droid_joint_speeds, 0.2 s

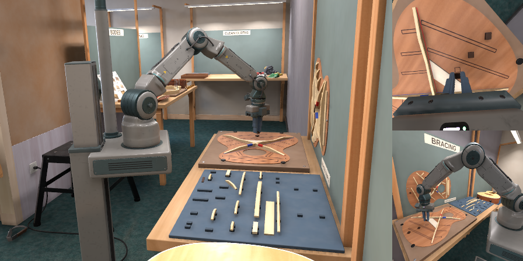R joints -41 48 -29 88 28 52 66, 592 218 69, -1 1 -100, 90 45 -1, 13. Torso joints 565. Base. Camera 134 -1399 482, 10 97 -24, 99 -11 -3

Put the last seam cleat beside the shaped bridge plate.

[-0.01, 0.05, 0.02, 0.07, 0.02, -0.17, -0.01, 0.92, 0.000, 0.000, 0.000, 0.00]
